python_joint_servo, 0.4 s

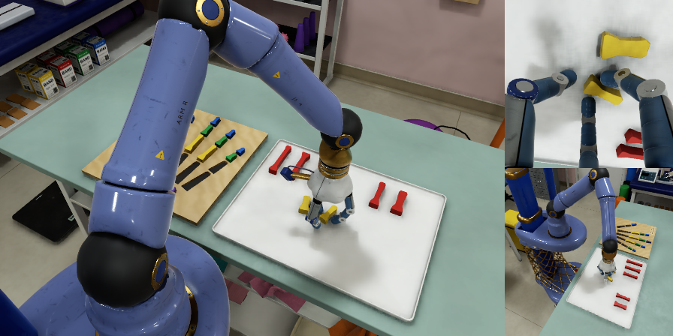R joints -14 45 -44 113 48 42 -45, 458 -154 25, 0 0 -100, 97 -26 0, 32, tips 0 -24 147, 20 12 147, -21 12 147. Torso joints 500. Base. Camera -113 -287 741, 62 34 -71, 48 -88 -1
arm.servo_j([-0.236, 0.788, -0.772, 1.968, 0.831, 0.738, -0.787])
arm.gripper.move(0.032)
arm.move_thumb(0.000, -0.024, 0.147)
arm.move_index(0.020, 0.012, 0.147)
arm.move_middle(-0.021, 0.012, 0.147)
torso.move(0.500)
base.move(0.000, 0.000, 0.000)

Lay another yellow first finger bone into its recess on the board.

arm.servo_j([-0.233, 0.789, -0.768, 1.970, 0.835, 0.732, -0.790])
arm.gripper.move(0.021)
arm.move_thumb(0.000, -0.017, 0.147)
arm.move_index(0.015, 0.009, 0.147)
arm.move_middle(-0.016, 0.009, 0.147)
